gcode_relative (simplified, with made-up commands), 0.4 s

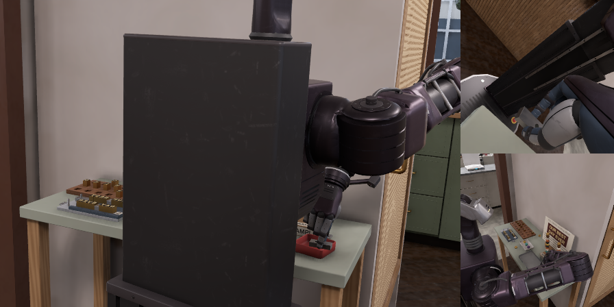R 298 -19 63, -2 14 -99, -99 -16 0, 7, tips 13 25 104, 13 52 105, 5 38 53, -8 36 47, -18 35 43. Base. Camera -687 -382 462, 84 50 -21, 52 -85 5

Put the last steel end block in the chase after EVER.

G91 G1 X-0.1 Y-0.2 Z-0.3 A0.0 B0.0 C0.0 S0.0
M100 (middle) 0.0 -0.1 0.9
M100 (base) -3.4 23.7 0.0
